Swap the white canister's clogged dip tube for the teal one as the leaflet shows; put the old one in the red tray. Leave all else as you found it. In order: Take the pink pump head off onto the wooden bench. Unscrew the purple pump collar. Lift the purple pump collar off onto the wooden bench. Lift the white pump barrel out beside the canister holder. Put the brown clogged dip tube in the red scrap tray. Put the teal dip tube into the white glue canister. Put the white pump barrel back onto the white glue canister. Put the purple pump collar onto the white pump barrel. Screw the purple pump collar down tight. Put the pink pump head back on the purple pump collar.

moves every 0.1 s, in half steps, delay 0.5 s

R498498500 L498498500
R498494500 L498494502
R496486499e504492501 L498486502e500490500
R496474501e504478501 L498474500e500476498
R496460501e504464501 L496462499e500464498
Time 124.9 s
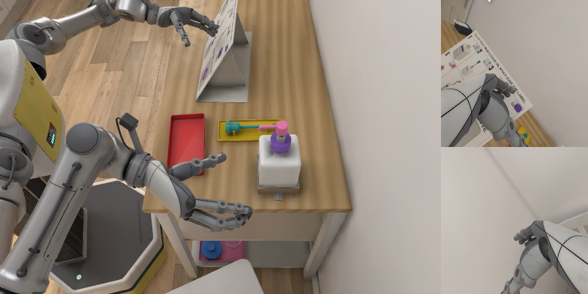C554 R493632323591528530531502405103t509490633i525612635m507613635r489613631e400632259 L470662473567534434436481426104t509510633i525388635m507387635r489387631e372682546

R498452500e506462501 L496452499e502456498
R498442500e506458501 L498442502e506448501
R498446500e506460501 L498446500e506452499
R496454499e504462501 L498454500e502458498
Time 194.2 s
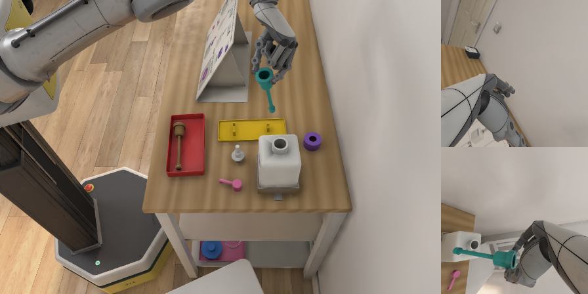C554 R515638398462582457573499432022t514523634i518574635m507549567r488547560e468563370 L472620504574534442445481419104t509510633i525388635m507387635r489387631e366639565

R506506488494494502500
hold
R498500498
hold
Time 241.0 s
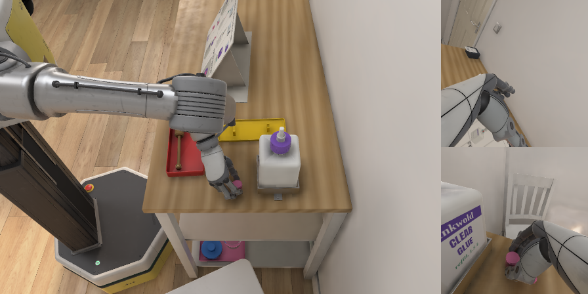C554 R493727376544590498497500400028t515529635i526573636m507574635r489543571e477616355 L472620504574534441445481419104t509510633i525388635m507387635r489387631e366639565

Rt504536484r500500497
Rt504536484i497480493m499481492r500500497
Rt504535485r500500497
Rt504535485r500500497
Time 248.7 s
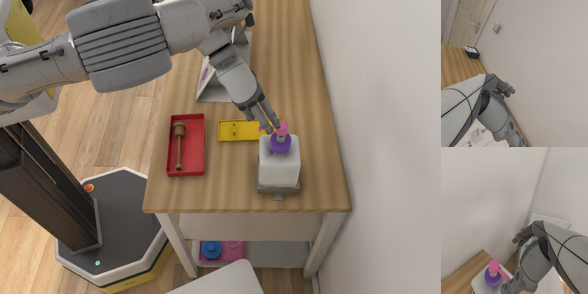C554 R510650383538592510527499404089t510499634i526603635m506606635r489543571e462563333 L472620504574534441445481419104t509510633i525388635m507387635r489387631e366639565

hold
hold
R496500498
hold
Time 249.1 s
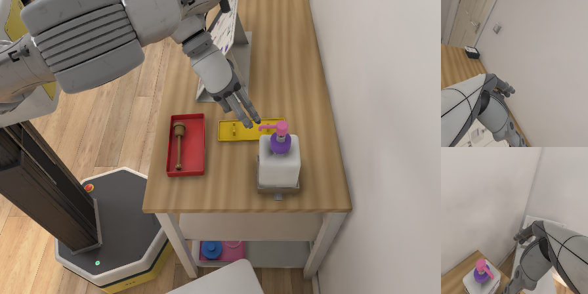C554 R499641380539592510527499404103t509490633i526611635m506612635r489543571e455557328 L472620504574534441445481419104t509510633i525388635m507387635r489387631e366639565

hold
hold
hold
hold
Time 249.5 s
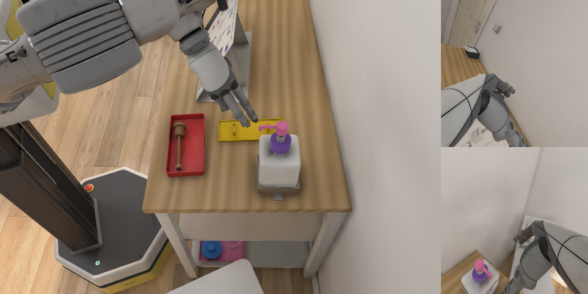C554 R498640380538592510527499404103t509490633i526610636m506612635r489543571e454556327 L472620504574534441445481419104t509510633i525388635m507387635r489387631e366639565

hold
hold
hold
hold
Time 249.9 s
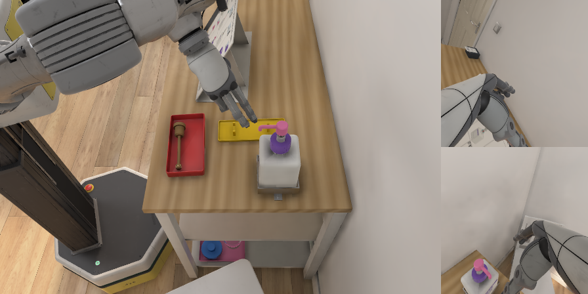C554 R498640380538592510527499404103t509490633i526610636m506612635r489543571e454556327 L472620504574534441445481419104t509510633i525388635m507387635r489387631e366639565

hold
hold
hold
hold
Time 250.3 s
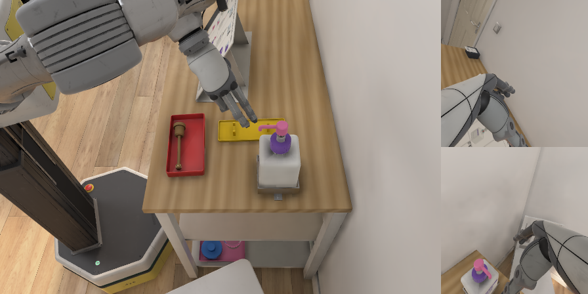C554 R498640380538592510527499404103t509490633i526610636m506612635r489543571e454556327 L472620504574534441445481419104t509510633i525388635m507387635r489387631e366639565

done
